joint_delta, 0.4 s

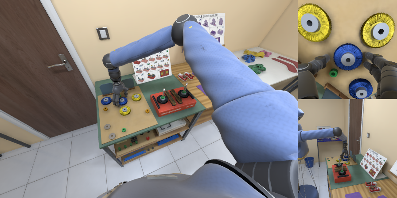R joints 100 9 -116 90 -65 10 29, 770 85 795, 0 1 -100, -79 61 1, 102, tips 0 -63 176, 15 61 178, -15 61 178. Torso joints 636. Head -12 47. Camera 136 -19 1452, 66 -14 -73, -21 -98 0

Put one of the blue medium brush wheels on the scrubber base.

R498500500500501498500501t500500500i500500500m500500500
